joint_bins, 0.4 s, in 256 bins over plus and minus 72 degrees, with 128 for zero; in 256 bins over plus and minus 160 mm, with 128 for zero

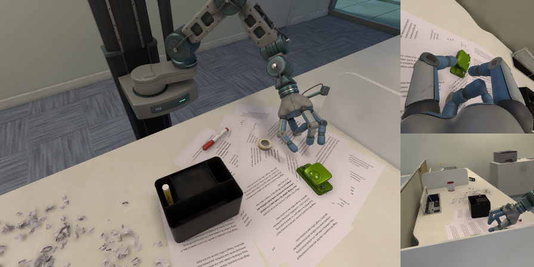R joints -79 43 40 102 41 -6 132, 648 301 91, 82 -20 -53, -28 -96 -6, 68, tips 0 -43 157, 16 0 148, 0 43 158, 23 0 99. Torso joints 469. Camera 869 -182 594, -62 32 -72, 49 87 -4

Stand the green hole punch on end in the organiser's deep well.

129 128 130 127 128 127 128 108 128 128 128 117 128 120 128 128 128 128 128 128 128
